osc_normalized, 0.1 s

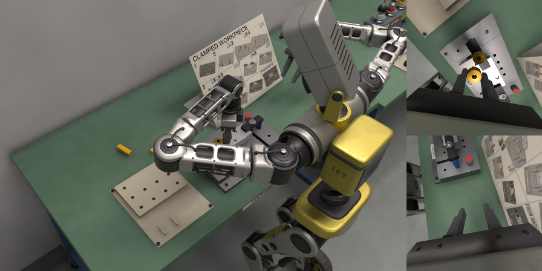R 351 -259 150, 4 50 -87, 100 -8 0, 41. L 311 135 151, -1 0 -100, 65 -76 -1, 31. Base. Camera -303 875 1185, 48 -48 -74, -71 -71 1

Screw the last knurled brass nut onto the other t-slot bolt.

[0.000, 0.000, 0.000, 0.000, 0.000, 0.000, 0.26, 0.013, -0.138, 0.041, 0.000, 0.000, 0.000, 1.00, 0.000, 0.000, 0.000]
